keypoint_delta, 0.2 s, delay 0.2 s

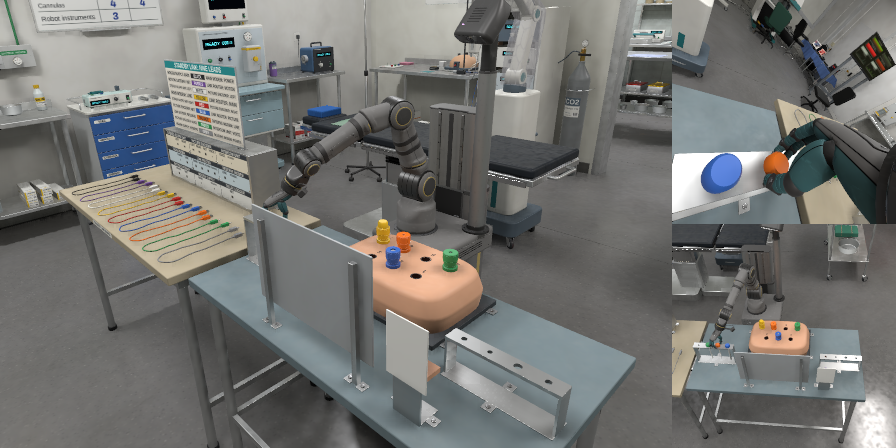R -207 594 1363, 0 100 0, -100 0 5, 27, tips 13 19 105, 20 57 106, 6 58 105. Base. Camera 757, -2 40 92, 100 4 0

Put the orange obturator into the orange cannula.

R500463500483501500518501498t501513496i499493499m500496498 B500500500
